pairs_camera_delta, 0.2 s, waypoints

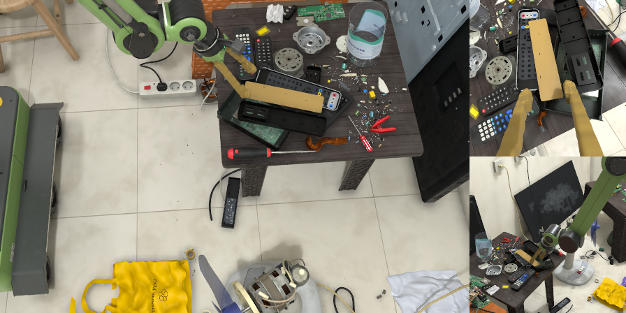R 30 -186 1234, 50 37 78, -21 93 -31, 53. Camera 1544, 1 -41 -91

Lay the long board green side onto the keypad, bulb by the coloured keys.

position x=+0 y=+6 z=+17 rotation rx=+1.2 ry=+0.6 rz=-0.2 grip=-3
